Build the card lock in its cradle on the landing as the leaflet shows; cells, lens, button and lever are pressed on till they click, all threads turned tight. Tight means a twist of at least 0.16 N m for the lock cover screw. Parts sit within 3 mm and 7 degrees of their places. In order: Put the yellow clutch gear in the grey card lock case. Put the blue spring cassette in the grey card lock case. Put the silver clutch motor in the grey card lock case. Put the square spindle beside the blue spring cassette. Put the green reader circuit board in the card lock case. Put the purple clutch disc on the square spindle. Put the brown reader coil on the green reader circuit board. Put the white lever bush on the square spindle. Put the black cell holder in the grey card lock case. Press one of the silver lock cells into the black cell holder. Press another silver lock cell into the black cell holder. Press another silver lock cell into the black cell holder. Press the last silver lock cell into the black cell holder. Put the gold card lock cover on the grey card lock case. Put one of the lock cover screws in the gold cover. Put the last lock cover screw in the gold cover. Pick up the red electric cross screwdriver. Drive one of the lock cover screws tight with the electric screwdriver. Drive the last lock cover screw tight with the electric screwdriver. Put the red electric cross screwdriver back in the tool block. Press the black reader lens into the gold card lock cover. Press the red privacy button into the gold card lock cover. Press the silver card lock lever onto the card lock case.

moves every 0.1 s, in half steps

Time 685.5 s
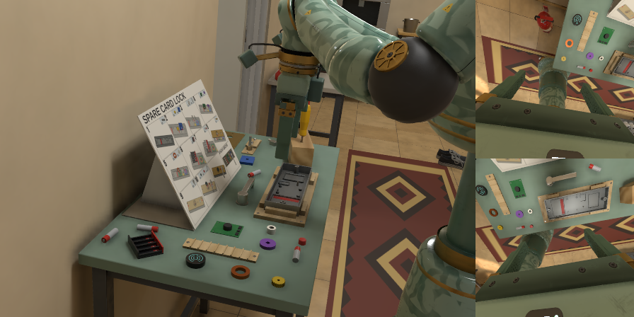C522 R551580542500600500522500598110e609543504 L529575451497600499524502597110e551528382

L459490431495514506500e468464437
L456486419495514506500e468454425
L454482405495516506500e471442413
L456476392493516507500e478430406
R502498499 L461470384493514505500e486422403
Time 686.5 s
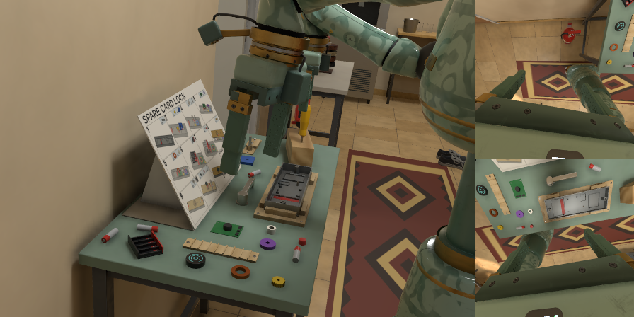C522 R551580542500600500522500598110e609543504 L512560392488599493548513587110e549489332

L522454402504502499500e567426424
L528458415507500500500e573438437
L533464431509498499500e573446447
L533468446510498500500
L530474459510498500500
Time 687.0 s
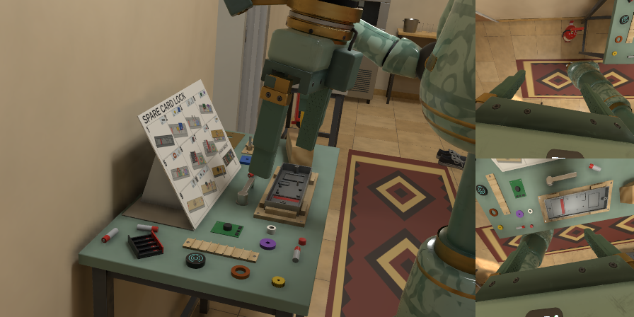C522 R551580542500600500522500598110e609544504 L520549370487599500548506588110e569473315

L528480471510496500500
L522484480508496502500
L516488489506498501500
L508494494503500501500
L503498498
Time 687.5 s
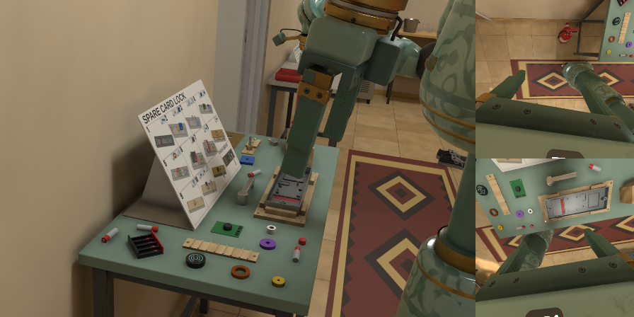C522 R551580542500600500522500598110e609544504 L525545365486599507546500589110e581469311

hold
hold
hold
R499498498
R487494495499498503500
R465484488498494508500e490496510
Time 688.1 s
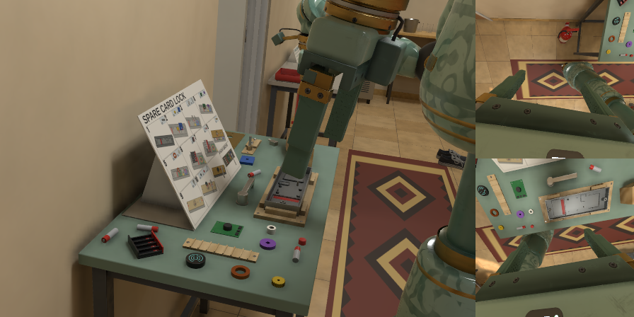C522 R549580541500600499521501598110e608543503 L525545365486599507546500589110e581469311

R440472481499490516500e483494517
R420460468499488520500e472492519
R404448457498484521500e463488523
R392436443495478525500e454482529
R389424428495474528500e451478534
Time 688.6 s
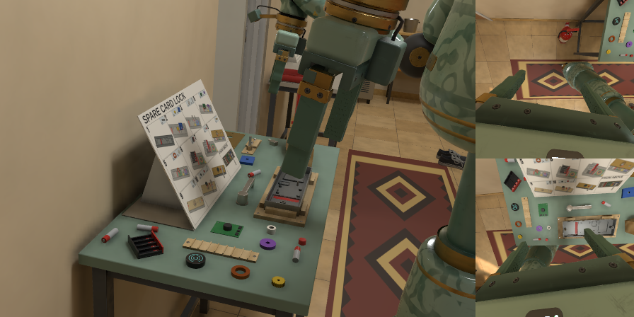C522 R526567531481598496507505600110e599540510 L525545365486599507546500589110e581469311

R391416413493472529500e447474536
R398412403494470526500e442468540
R414414394494468523500e440460544
R432420389494468519500e441454545
R452432392496468512500e441446548
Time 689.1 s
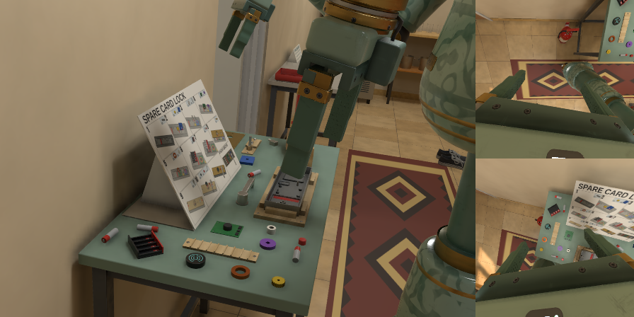C522 R500545504463591484477508597110e583530520 L525545365486599507546500589110e581469311

R470448401499470506500e445440550
R488466416500474500500e449434550
R502484436503480493500e455428551
R513500462504486488500e460424552
R516512489505494482500e467422550
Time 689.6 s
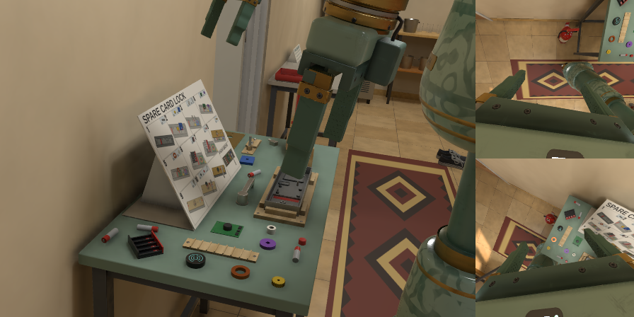C522 R497537483470593479457506590110e569511534 L525545365486599507546500589110e581468311

R517520515508502480500e473422548
R519524538510510479500e479422546
R518526558510518479500e488422545
R517522573510524479500e494424541
R515516582509528482500e499430537
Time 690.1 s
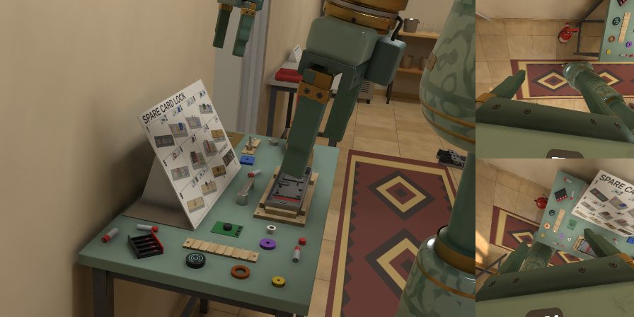C522 R502544494487599490469506595110e564490546 L525545365486599507546500589110e581468311

R513512586509532484500e504436534
R512506587507532485500e505440528
R509502584505532489500e508448526
R510498574504530492500e512460524
R508496565504526495500e511464519
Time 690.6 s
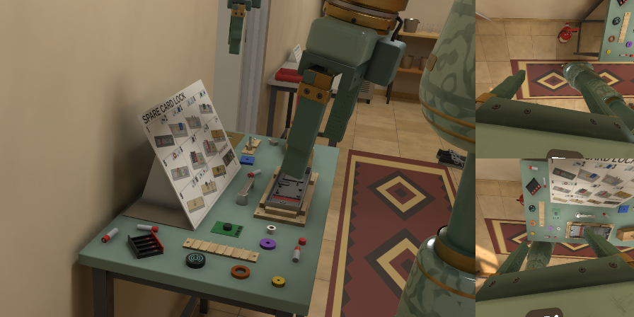C522 R505546516498600498499502600110e566475554 L525545365486599507546500589110e581469311

R508496553502522496500e506470513
R506496540502516496500e506476508
R504496527502510499500
R501498512502506499500
R501498502
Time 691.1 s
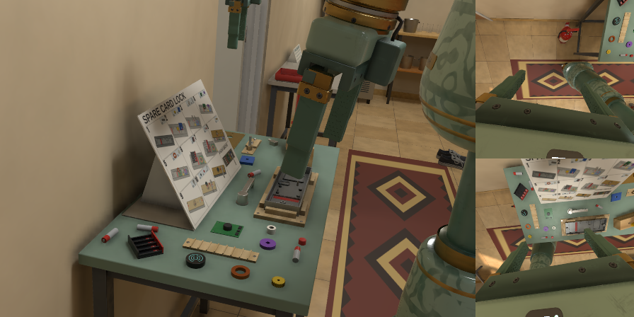C522 R506545526500600500514500599110e568470557 L525545365486599507546500589110e581468311

hold
hold
hold
B500497500
B501491499
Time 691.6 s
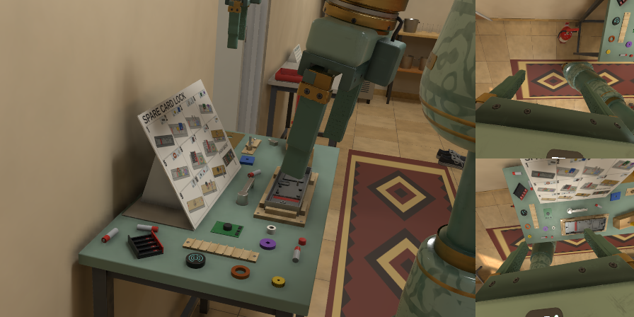C522 R506545526500600500514500599110e568470557 L525545365486599507546500589110e581468311

B502483499
L502498506500500500500 B502476499
R501502509 L501496509 B502470498
B503464497
B503459497
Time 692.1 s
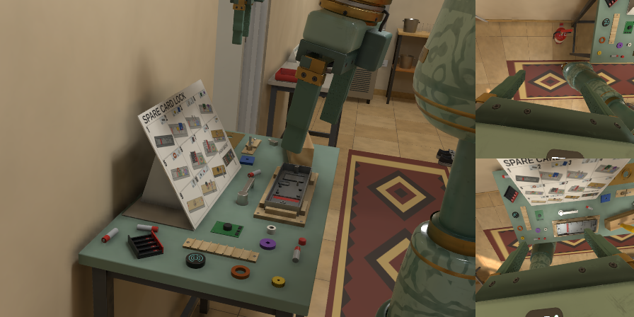C522 R509545543500600500514500599110e571470572 L527545383486599507547500588110e582468326

R501500502 B504454497
B504450497
B504447496
B504445496
B505444496
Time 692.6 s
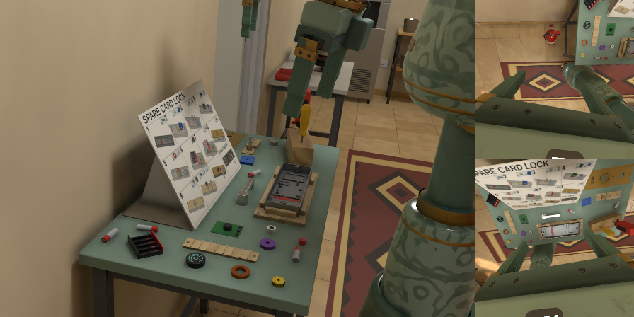C522 R514545574500600500516500599110e577470601 L530545413486599507548500588110e584468354

B505445496
B504445496
B504447497
B504449497
B504453497
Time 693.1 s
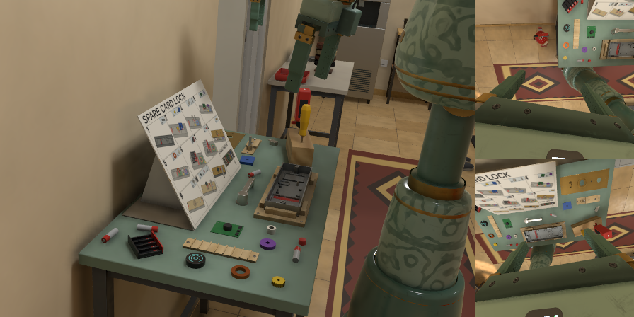C522 R520545605500600500517500599110e583470631 L534545444486599508549500587110e587468385

B504457497
B503462497
B503468498
B502474498
B501481499
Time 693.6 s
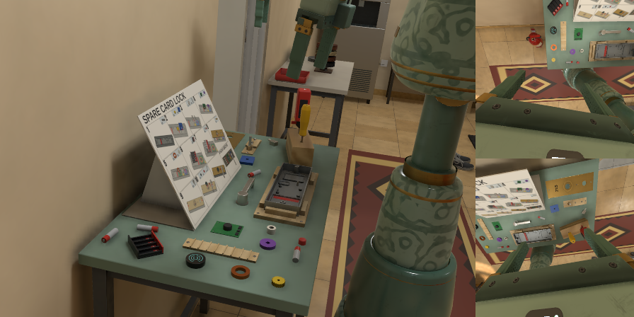C522 R524545624500600500518500598110e587470651 L536545463487599508550500587110e589468405

B501488499
hold
hold
hold
hold
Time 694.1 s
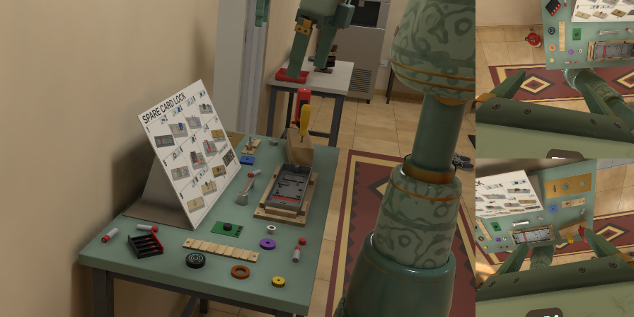C522 R524545625500600500518500598110e588470654 L536545464487599508550500587110e589468408

hold
hold
hold
hold
hold
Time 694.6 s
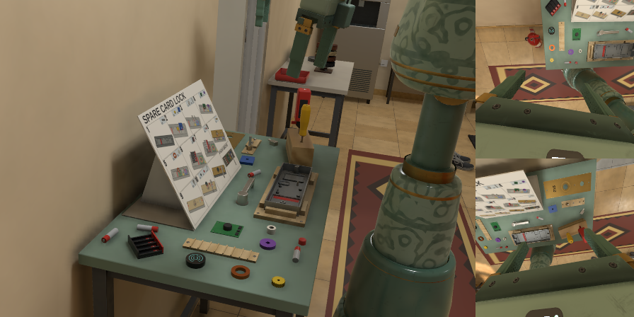C522 R524545626500600500518500598110e588470654 L536545465487599508550500587110e589468408

R502500499
R501504502 L501504502
R501512502e501518502 L501512502e500512500
R500520500e501530502 L500518500e500520500
R502526499e501534502 L500524500e500526500
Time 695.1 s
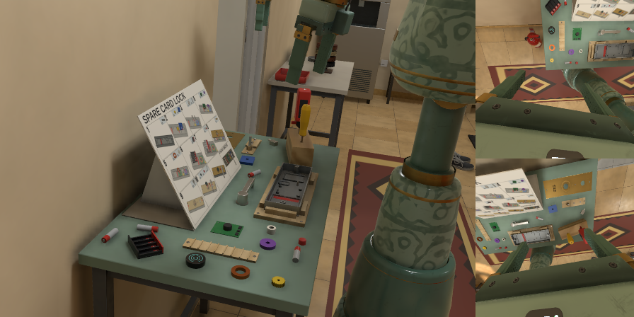C522 R525549626500600500518500598110e588474654 L536548465486599508550500587110e589471408

R500528500e501536502 L502530499e500530500
R500536500e501542502 L502536499e500534500
R501542502e500544500 L502542499e498534501
R503542500e500542500 L500542500e496534501
R500536500e500538500 L500536500e497532500
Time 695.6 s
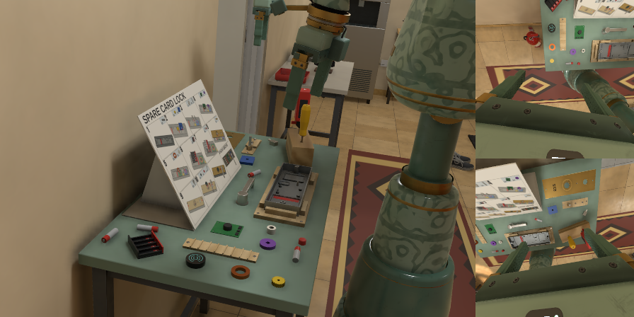C522 R525560626500600500518500598110e589485654 L536559464487599508550500587110e589480408

R500530500e500534500 L500530500e498530501
R500528500e500532500 L501528502e500528500
R503528500e501530502 L501526502e500528500
R503528500e501532502 L500528500e500528500
R500528500e498530501 L502528499e500528500
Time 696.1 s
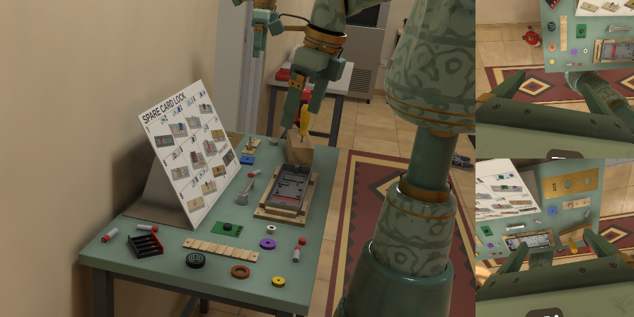C522 R525568626500600500518500598110e589494655 L536568465486599508550500587110e588488408

R500530500e498532501 L502528499e500528500
R500528500e498532501 L500528500e500528500
R502526499e500530503 L500528500e500528500
R502530499e498532501 L501530502e500530500
R500534500e498536501 L503534500e498532501
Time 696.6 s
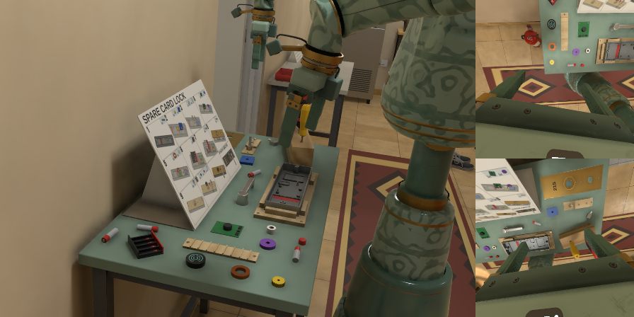C522 R525576626500600500518500598110e589503655 L536576465487599508550500587110e588496408

R500532500e498536501 L502532499e500532500
R500532500e500538503 L500532500e500534500
R502536499e500540503 L500534500e498536501
R503542500e498542501 L500540500e498538501
R501536502e498538501 L500538500e498536501
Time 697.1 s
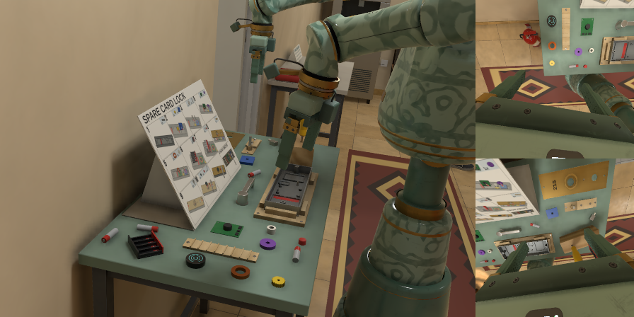C522 R525587626500600500518500598110e588514656 L536587465487599508550500587110e588506408

R500530500e498534501 L500532500e500532500
R500530500e498534501 L502528499e500528500
R502530499e498534501 L503530500e498528501
R502530499e498532501 L501530502e497528500
R500528500e497528502 L500526500e497526500
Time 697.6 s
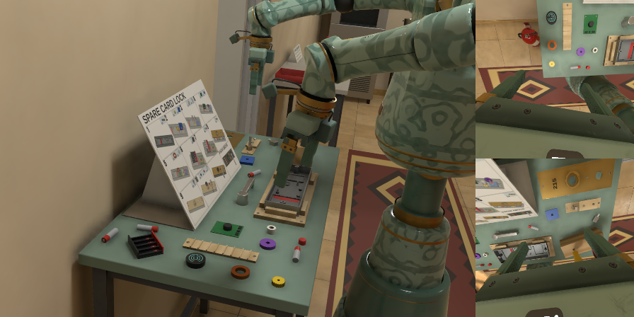C522 R525595626500600500518500598110e588523656 L536595465487599508550500587110e588514408

R500530500e497532502 L500530500e498528501
R500532500e498536504 L502534499e498532501
R500538500e498540504 L500536500e497536500
R501540502e498542504 L500538500e496536501
R501538502e498542504 L500538500e496534501
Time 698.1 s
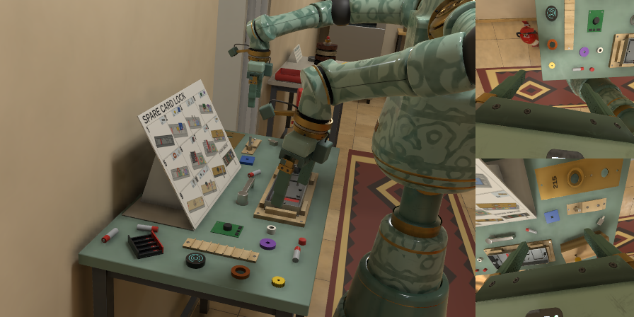C522 R524605626500600500518500598110e588533657 L536605465487599508550500587110e587523408

R502536499e498540504 L502536499e496534501
R502536499499500498500e497538502 L502536499e497534500
R500532500e497534502 L500532500e496530501
R500532500e498534504 L500532500e496528501
R500534500e498536507 L503534500e496528501
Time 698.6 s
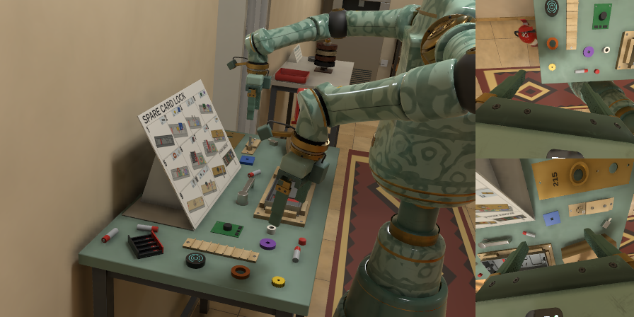C522 R524615626501600500518500598110e587544658 L536615464487599508550500587110e587531409

R500536500e498540507 L501536502e496532501
R502540499e498544507 L500540500e494536502
R500540500e498542507 L500540500e496534501
R500540500e498542507 L502540499e496534501
R502538499e498542507 L500538500e494532502
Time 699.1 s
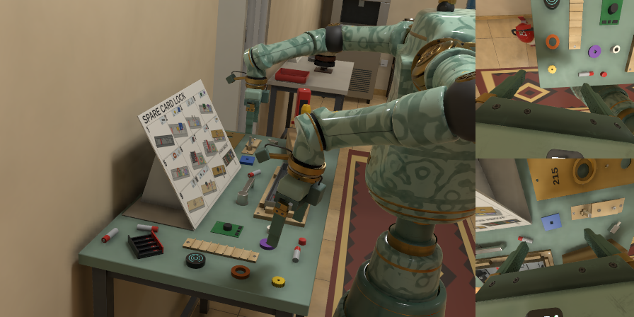C522 R524626626501600500518500598110e586555660 L536626465487599508550500587110e586541409

R503538500e498540507 L500536500e494530502
R501536502e498538507 L502536499e494528502
R500532500e495536506 L500534500e494524502
R500534500e495538506 L501536502e492526503
R500536500e496540508 L503536500e492526503
